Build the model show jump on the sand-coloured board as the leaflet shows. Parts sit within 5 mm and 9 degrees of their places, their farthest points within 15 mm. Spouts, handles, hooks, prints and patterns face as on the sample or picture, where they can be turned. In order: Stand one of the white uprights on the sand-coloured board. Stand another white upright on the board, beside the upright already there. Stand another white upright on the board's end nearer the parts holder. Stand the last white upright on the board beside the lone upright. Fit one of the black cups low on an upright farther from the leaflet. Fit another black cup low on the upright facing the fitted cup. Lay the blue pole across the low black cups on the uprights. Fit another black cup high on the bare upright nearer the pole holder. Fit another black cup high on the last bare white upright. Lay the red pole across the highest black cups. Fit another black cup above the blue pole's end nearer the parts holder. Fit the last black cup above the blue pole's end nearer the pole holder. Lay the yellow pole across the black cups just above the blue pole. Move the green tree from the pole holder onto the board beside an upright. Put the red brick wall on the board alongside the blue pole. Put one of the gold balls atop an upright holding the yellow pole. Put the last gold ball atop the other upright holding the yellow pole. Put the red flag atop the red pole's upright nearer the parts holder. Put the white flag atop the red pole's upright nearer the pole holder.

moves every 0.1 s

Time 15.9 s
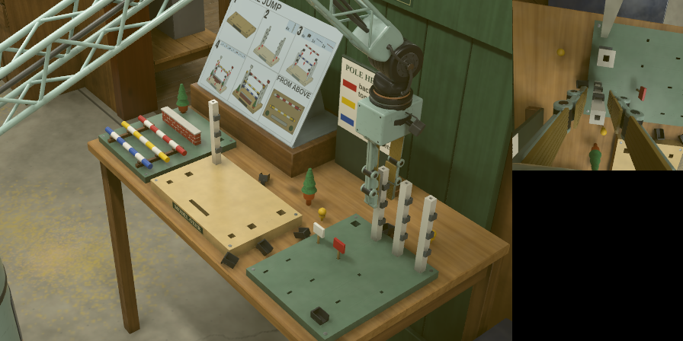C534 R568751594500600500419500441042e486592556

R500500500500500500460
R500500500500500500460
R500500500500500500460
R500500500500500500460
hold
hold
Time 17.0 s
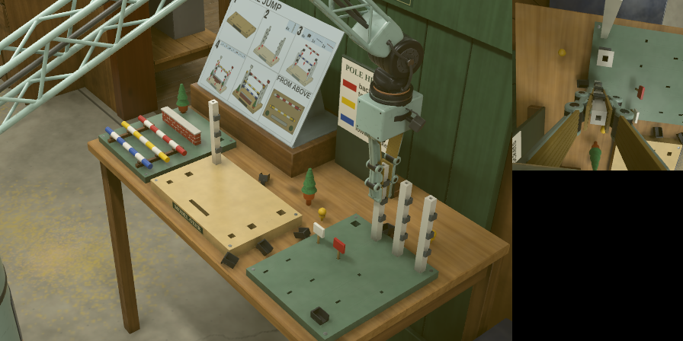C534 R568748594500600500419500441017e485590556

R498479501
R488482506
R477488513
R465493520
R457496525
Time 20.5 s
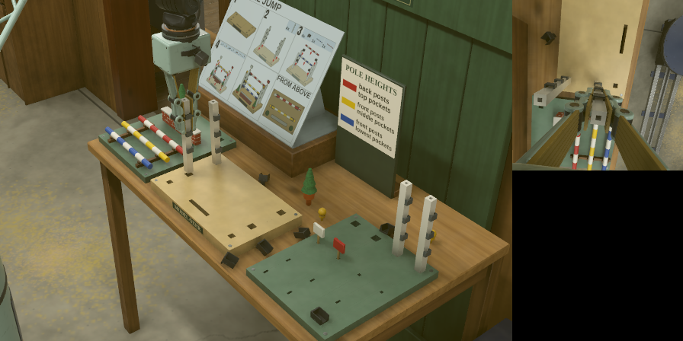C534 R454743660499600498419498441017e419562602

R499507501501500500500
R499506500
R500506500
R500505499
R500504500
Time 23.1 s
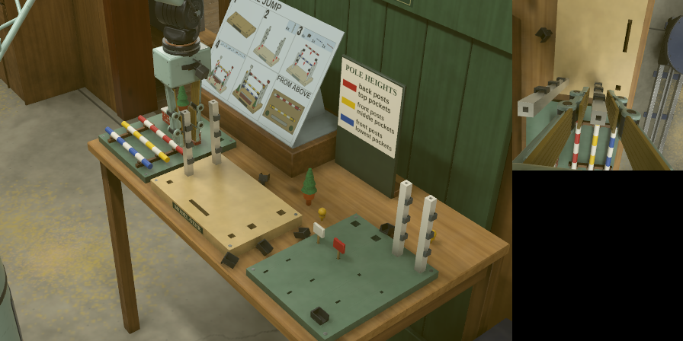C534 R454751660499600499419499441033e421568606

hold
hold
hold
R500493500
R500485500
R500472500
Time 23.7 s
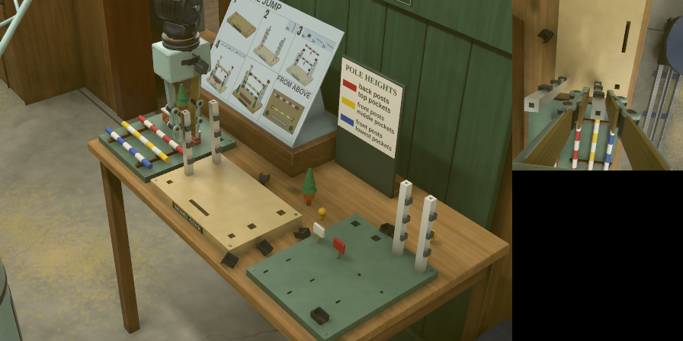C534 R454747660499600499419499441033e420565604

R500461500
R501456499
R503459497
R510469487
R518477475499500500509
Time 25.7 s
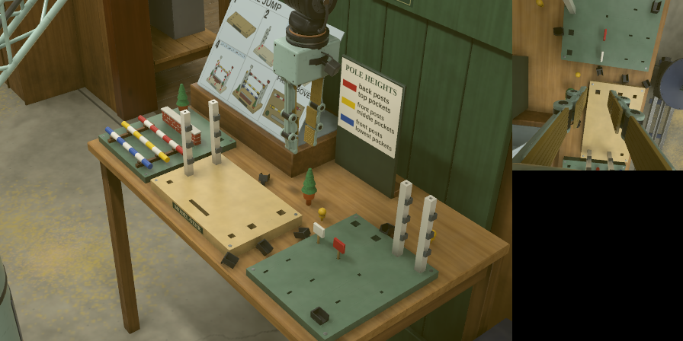C534 R526723607498600500419498441042e454556561

R548503476
R548503477
R548503477
R549503477
R549503477
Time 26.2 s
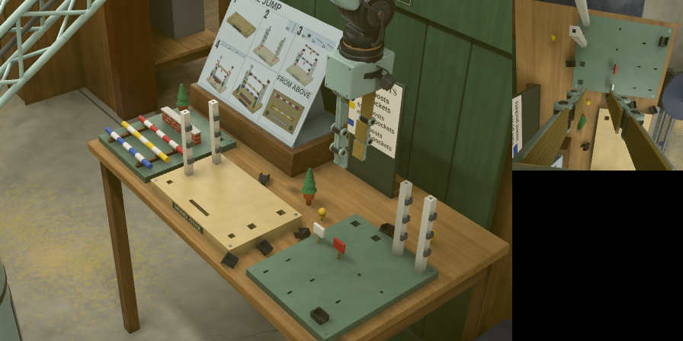C534 R552724593498600500419498441042e469566553

R549504477
R548504477
R545503478
R539503481
R529503487
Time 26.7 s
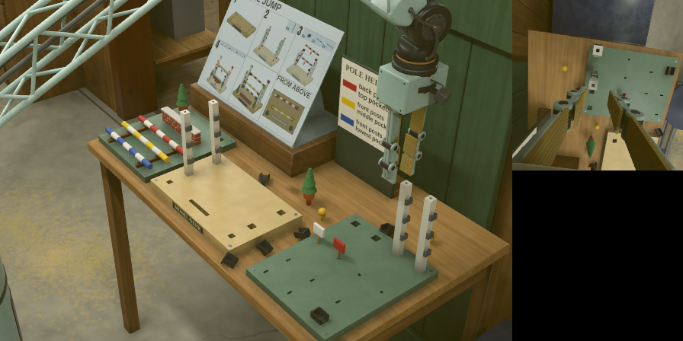C534 R576726581498600500419498441042e482579546

R518502493
R508500497
hold
hold
hold
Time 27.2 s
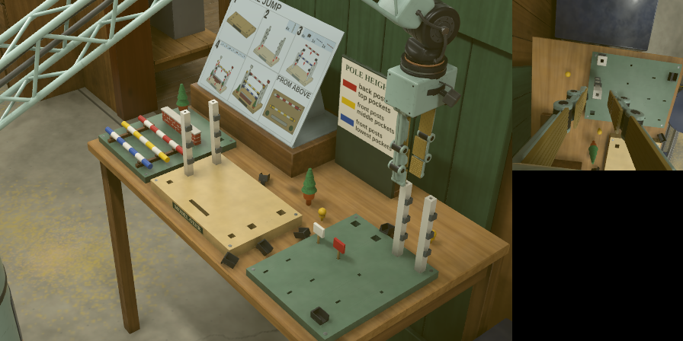C534 R579726580499600500419499441042e484582544

R500506500
R500513500
R500524501
R499531501
R499536501
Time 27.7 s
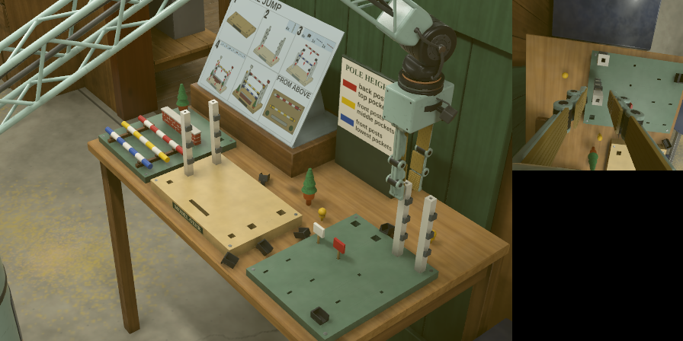C534 R579737580499600499419499441042e487586546

R500536500
R500530500
R500522500
R499514500
R500510500
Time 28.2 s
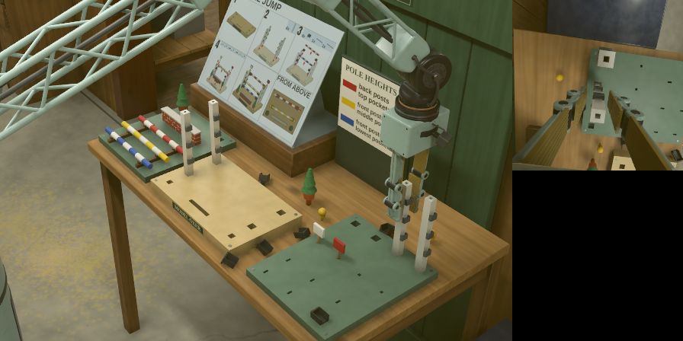C534 R579750580499600499419499441042e491594547

R500505500
hold
hold
R500500500500500499460
R500501500500500499460
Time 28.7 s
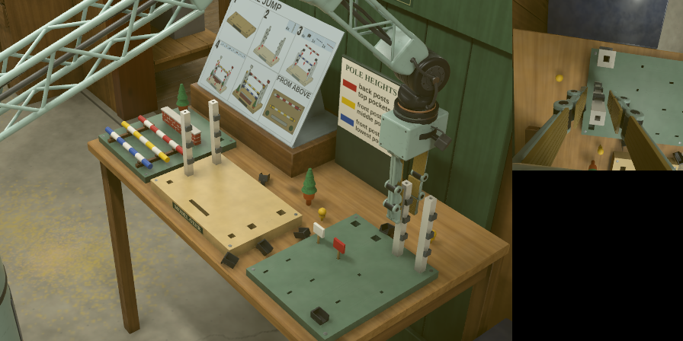C534 R579751580500600500419500441037e491595547

R500500500500500500460
R500500500500500500469
hold
hold
hold
hold
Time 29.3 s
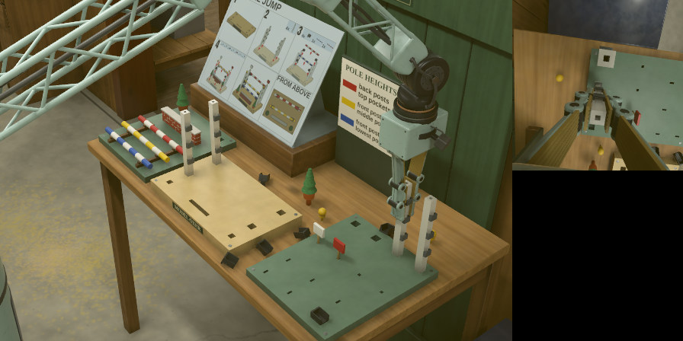C534 R579751580500600500419500441017e491594548

R500495500
R500489500
R500482500
R499480500500501501500
R496482502500505501500
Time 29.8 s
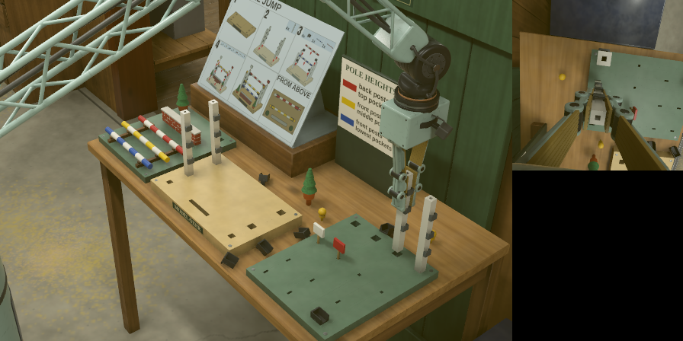C534 R578743580500600500418500442017e489590547

R493486504500511500500
R486493508500518500500
R481497511500525501500
R477497513499531501500
R475497514499534501500
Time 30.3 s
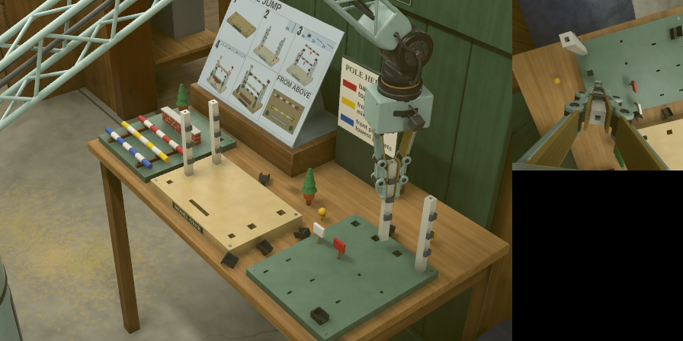C534 R569740586500600499401500484017e484583549

R473498515500536501500
R473497515500536501500
R473496514500536501500
R474497514500536501500
R474497514500536501500
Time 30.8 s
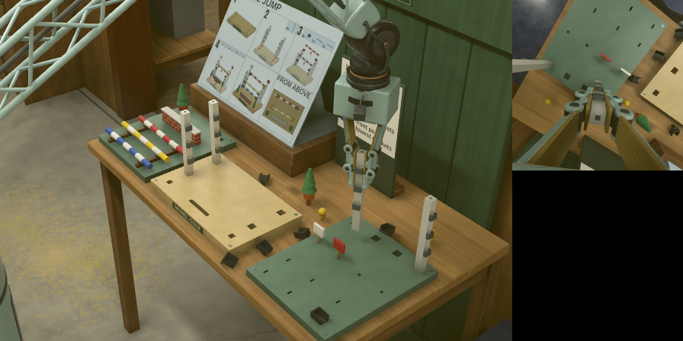C534 R554739594501600499414501551017e476576555

R473497514500536501500
R474498515500536501500
R474497515500536501500
R473497514500536501500
R473497514501536501500
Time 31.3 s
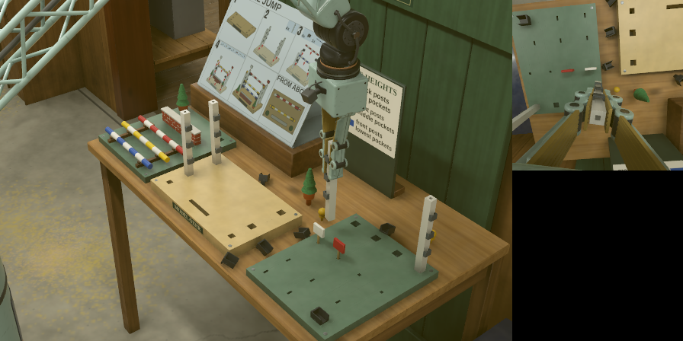C534 R540737602501600499467501594017e468570560

R474497515501536501500
R474497514500536501500
R474498515500536501500
R474498514500536501500
R473497514500535501500
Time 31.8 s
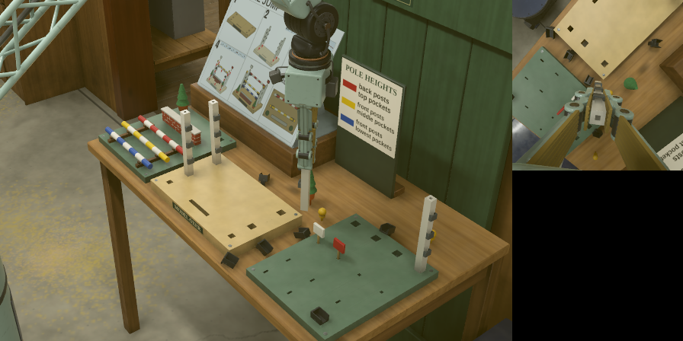C534 R525736610500600499535500593017e460565566

R474497514501535501500
R476497514501533501500
R479499512500529502500
R484504509500522502500
R489511506500515501500
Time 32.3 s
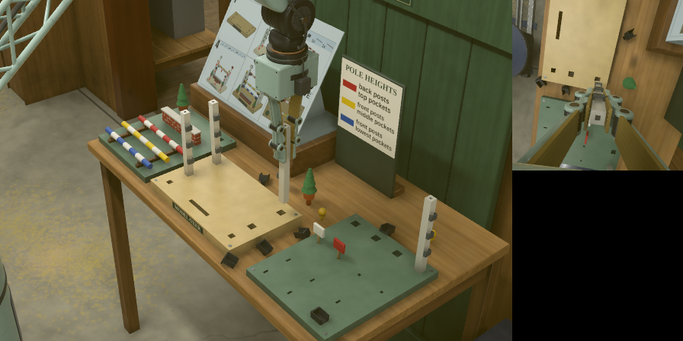C534 R514737616499600500578501563017e453562570

R494514502501508500500
R499513500
R500507500
hold
hold
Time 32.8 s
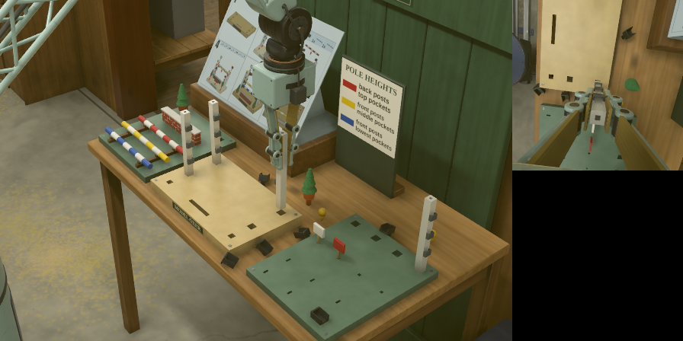C534 R513741617499600500581500559017e455564572

hold
R501504500
R501507499
R501508500
R500507500
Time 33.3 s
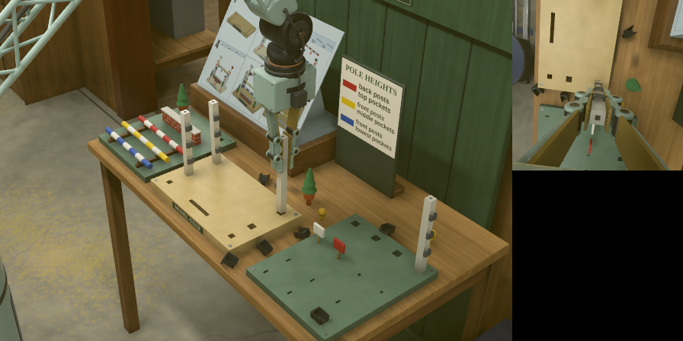C534 R513744617499600500581500559017e456566573

R500506500
R500506500
R500504500
R500504500
hold
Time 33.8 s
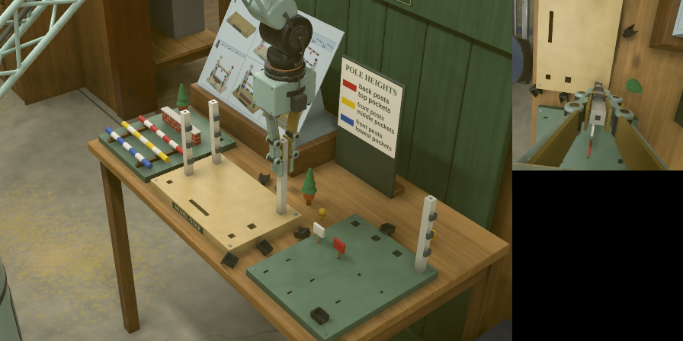C534 R513746617499600500581500559017e457567573

hold
hold
R500504500
R500507500
R500510500
R500512500
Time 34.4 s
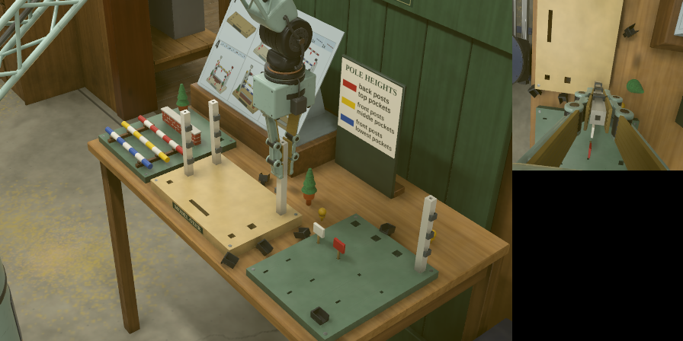C534 R513748617499600500581500559017e458568574

R500513500
R500513500
R500512500
R500511500
hold
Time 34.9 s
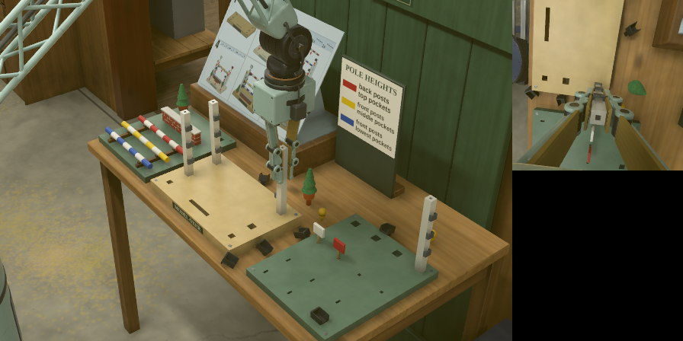C534 R513751617499600501581500559017e459571575

R500508499
hold
hold
R500506499499500500511
R500504499
R500502499
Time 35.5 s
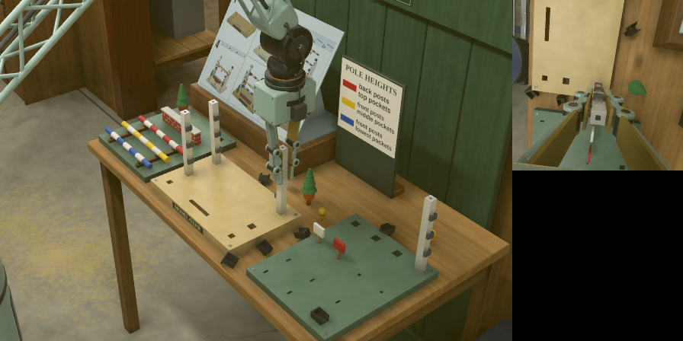C534 R513752617499600500581501559026e459571575

R500497500500500499508
hold
hold
R500500500
hold
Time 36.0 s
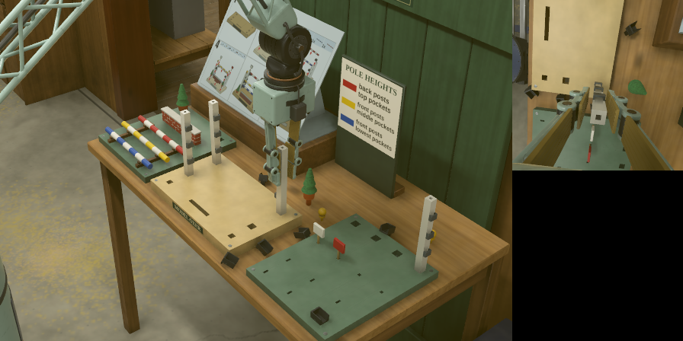C534 R513751617500600500581500559034e459570575

hold
hold
R500494500
R500485500
R500472500
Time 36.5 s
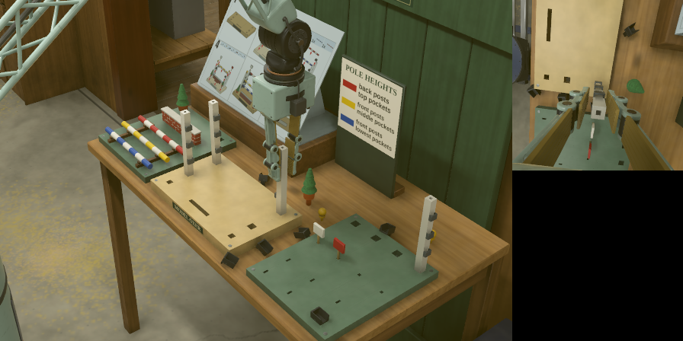C534 R513747617500600500581500559034e458568574

R500461500
R500457500
R502460499499499501500
R506471494499493501500
R510482489499486501508
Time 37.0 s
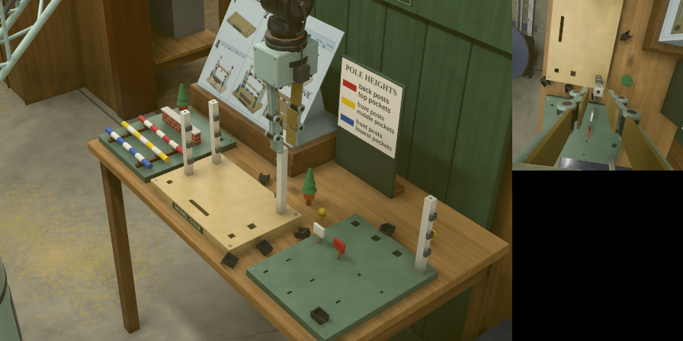C534 R515727615500600500576500565034e450556567

R516490482500477501500
R521494477500470501500
R524496473500467500500
R524496472500466500500
R525496472499465499500
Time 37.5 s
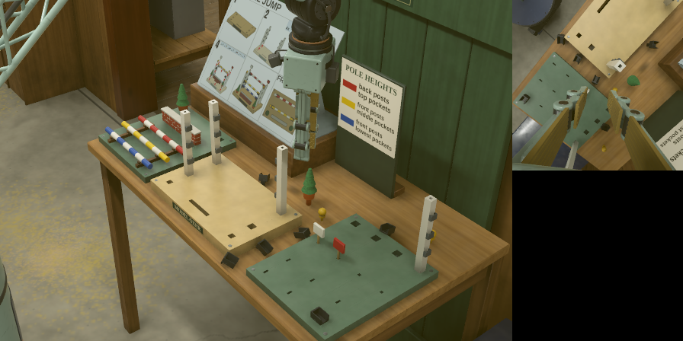C534 R527723601499600501527500596042e455556558

R525495473499465499500
R524495473499465499500
R525495472499465499500
R526496473500465500500
R526497474500465500500
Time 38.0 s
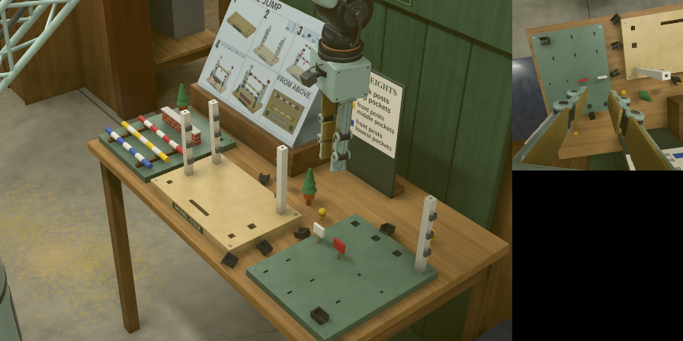C534 R540721586499600501460499592042e462557549

R528499477499465499500
R530500481499464499500
R533502484499464499500
R535504486500464499500
R536504487500464499500
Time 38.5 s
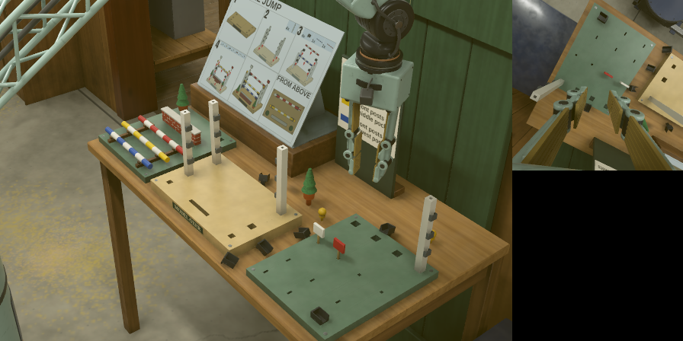C534 R558721576498600500411498545042e471564543

R537506488500463498500
R537506489500463498500
R536505488500464498500
R536505488500464499500
R535506489500465499500
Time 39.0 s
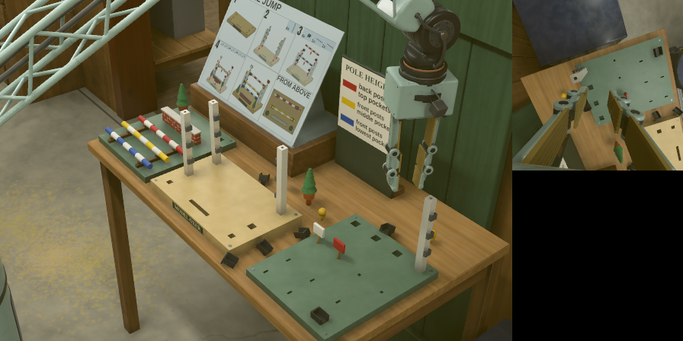C534 R578724569498600499403498477042e483576539

R532506490500469498500
R526504492501474498500
R519502494501481498500
R513502496500488498500
R506501498500494498500
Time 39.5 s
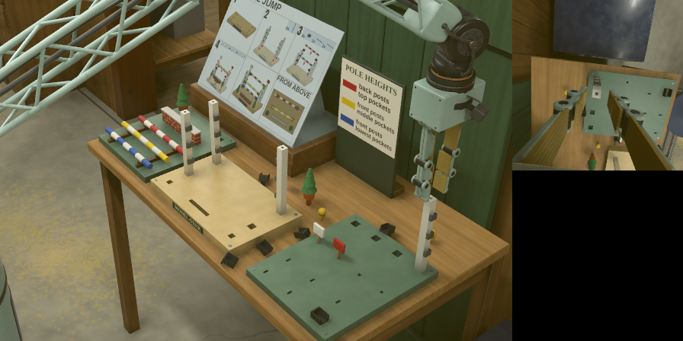C534 R589726566499600500419499442042e490586536

R502500500500498499500
hold
hold
hold
R500505500
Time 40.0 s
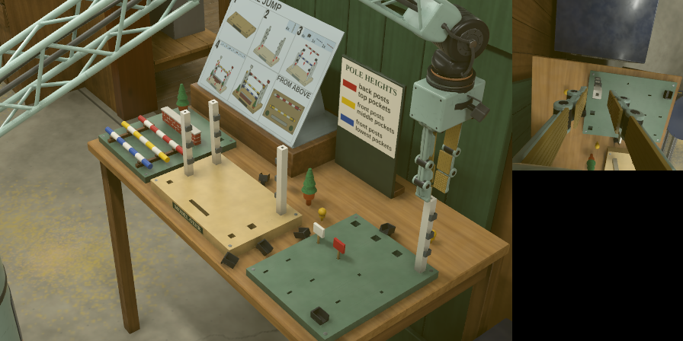C534 R589726566499600500419499441042e490586536

R500513501
R500523501
R500531500
R500537500
R500537500500500499500
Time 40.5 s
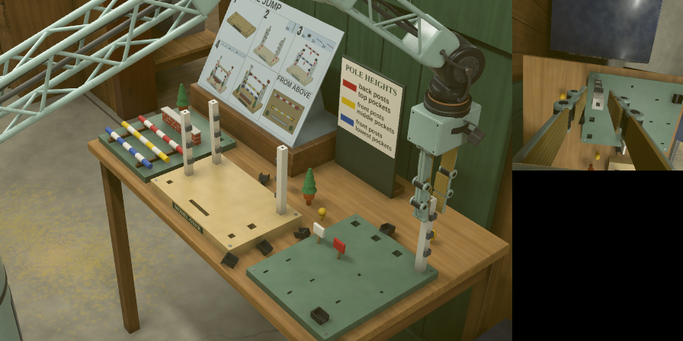C534 R589741566499600500419499441042e494593538

R499529500
R499521500
R499514500
R500511500
hold
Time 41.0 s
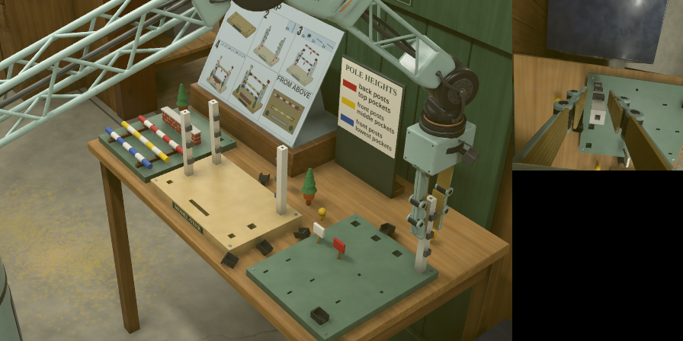C534 R589751566500600500419499441042e496599539

R500502500
R500499500
R500500500500500500460
R500500500500500500460
R500500500500500500460
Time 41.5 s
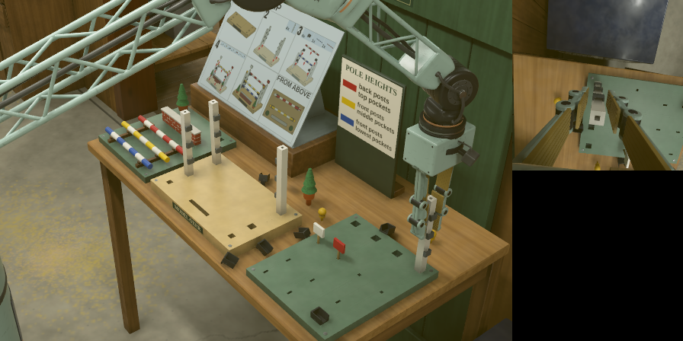C534 R589751566500600500419500441030e496599539

R500500500500500500463
hold
hold
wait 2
R500494500
R500488500
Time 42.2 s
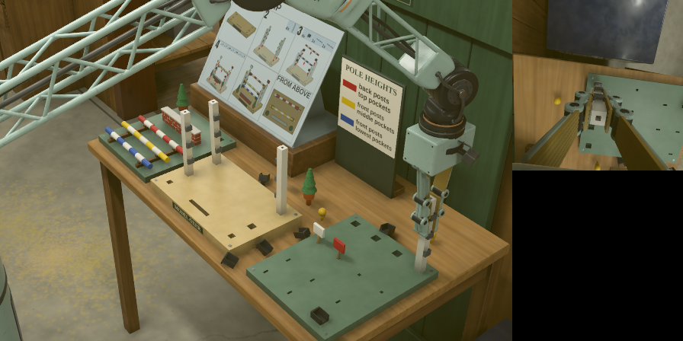C534 R589751566500600500419500441017e496598538

R500482500
R499480501500501500500
R495481502500505500500
R489483504500511501500
R481488508500518501500
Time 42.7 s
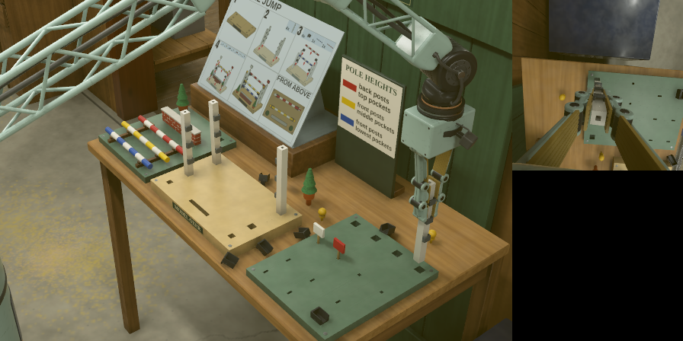C534 R587741567500600500415500448017e492591538

R474490511500525501500
R466488513499531501500
R463488514499534501500
R462487515500535501500
R462487514500536502500
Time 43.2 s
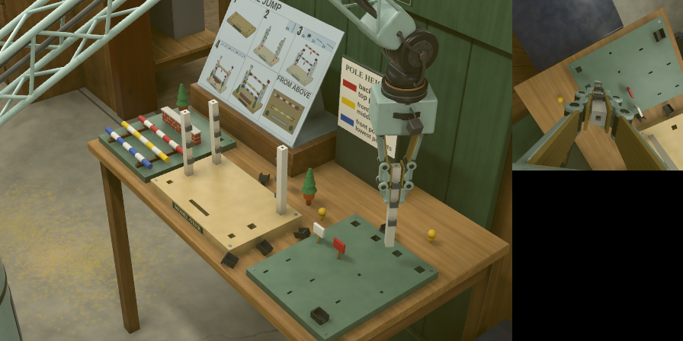C534 R569735574502600500400502504017e481576543

R462487515500536502500
R462487515500536502500
R461487515500536502500
R462489514501536502500
R462493515501536502500
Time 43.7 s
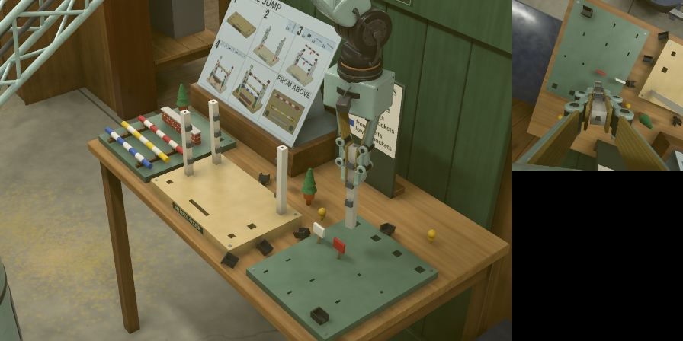C534 R548728582502600500426501568017e468562547

R462497515500536503500
R462500515500536502500
R462504515500537502500
R463506515501536501500
R464507514501535501500
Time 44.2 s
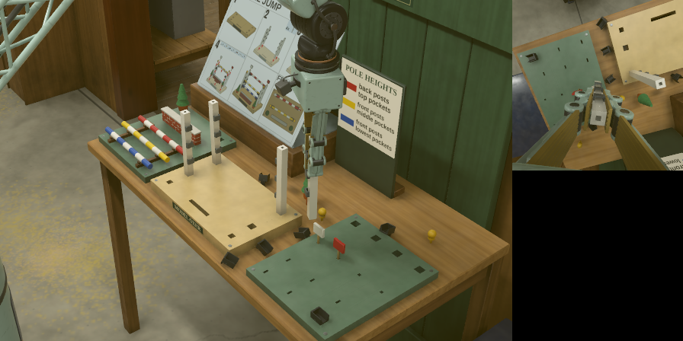C534 R527728591501600500487500599017e458555553

R463507514500534502500
R463506514500534502500
R464507514501534501500
R464507513501534501500
R466506513501533501500
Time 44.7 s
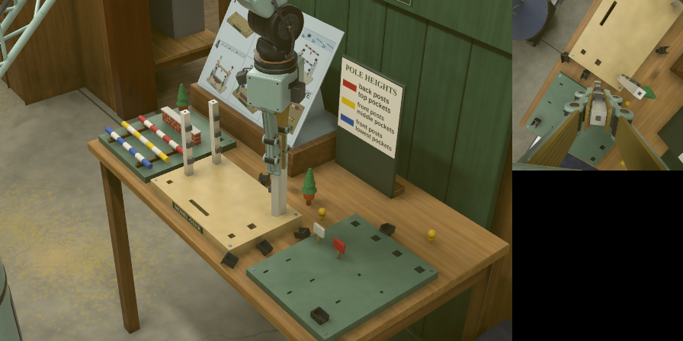C534 R507732599501600500551499586017e449552560

R469506513500530502500
R475509510500524502500
R483514507501517501500
R491516503501509501500
R496514501
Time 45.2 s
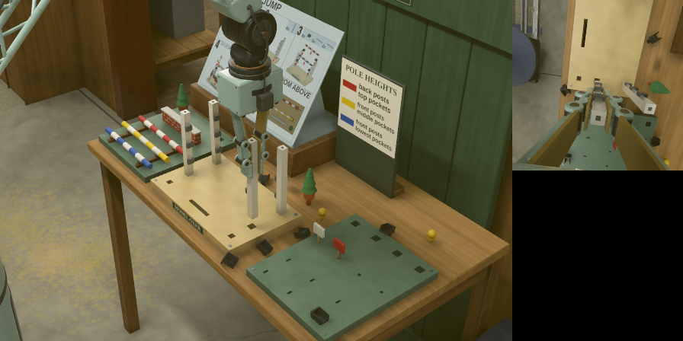C534 R495738603501600500580499560017e446553566

R499510500500501501500
hold
hold
R500502500
R500506500501500499500
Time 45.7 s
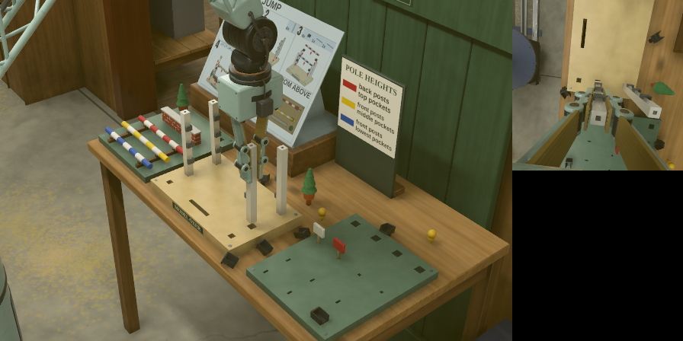C534 R495741603500600500581500559017e448555567

R500508500
R500507500
R500506500
R500505500
R500504500
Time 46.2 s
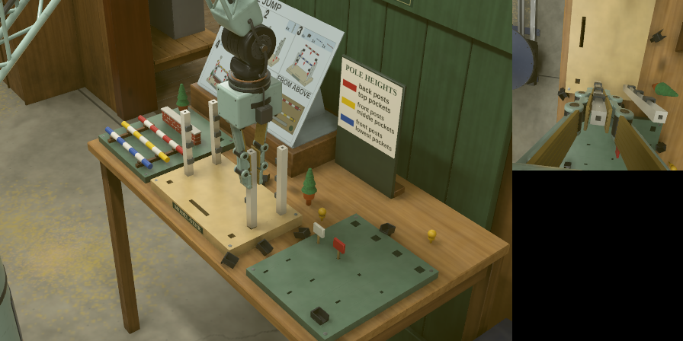C534 R495745603501600501581499559017e449557568

R500503500
hold
hold
R501504500
R501507500
R500509500
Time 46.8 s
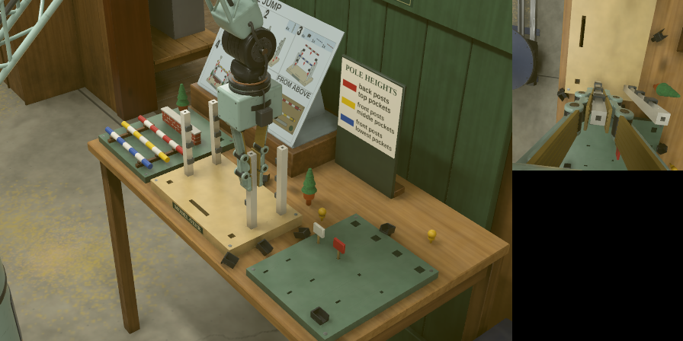C534 R495747603500600501581499559017e450558569

R500510500
R500512500
R500513500
R500512500
R500511500
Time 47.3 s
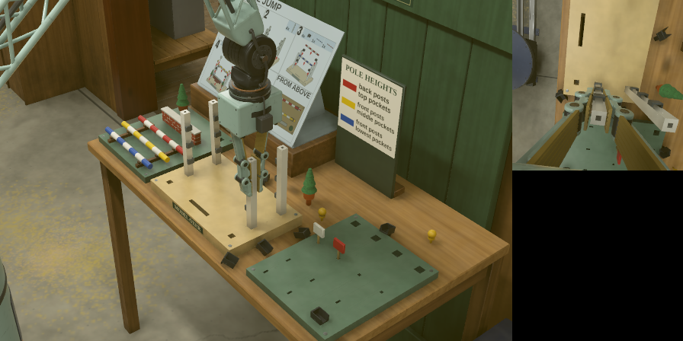C534 R495751603500600501581499559017e452561571

R500508500
hold
hold
R500503500499500500511
R500500500499500499517
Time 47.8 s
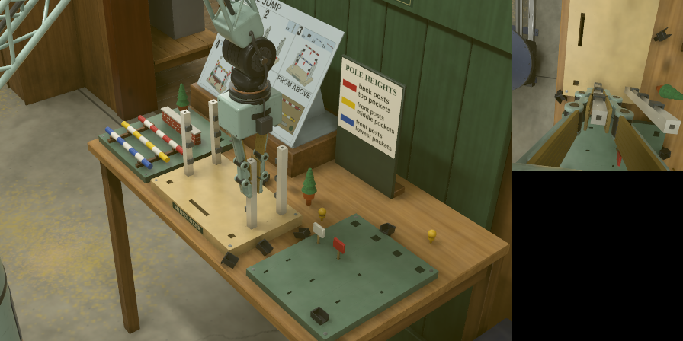C534 R495751604500600502581499559017e453561570

R500499499
hold
hold
R500500501
hold
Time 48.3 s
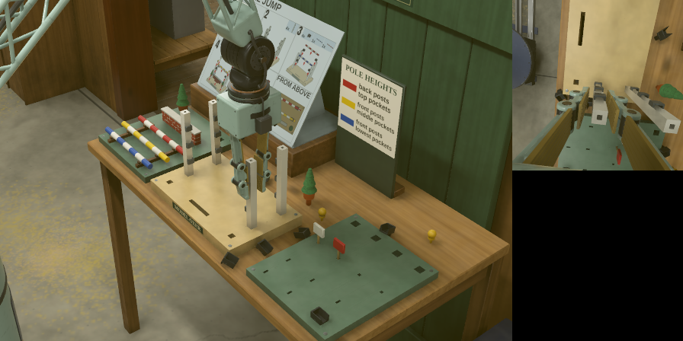C534 R495751603501600501581498559034e452561571

hold
hold
R500494500
R500487500
R500475499
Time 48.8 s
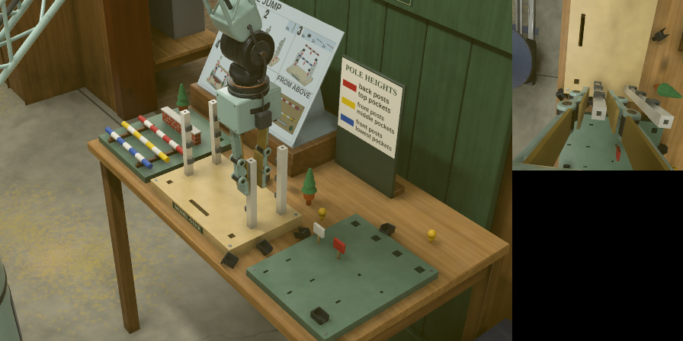C534 R495747603502600501581498559034e451559570

R500465499
R499458499
R501459499500499501500
R507467494500498502500
R514476487501496502508
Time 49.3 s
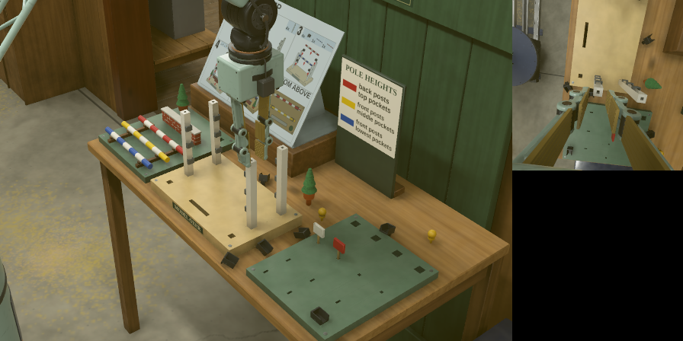C534 R497727601501600502579498561034e441546561

R522485480502494503500
R527494478502493504500
R529509483502493503500
R527524490502493503500
R525536498502493502500
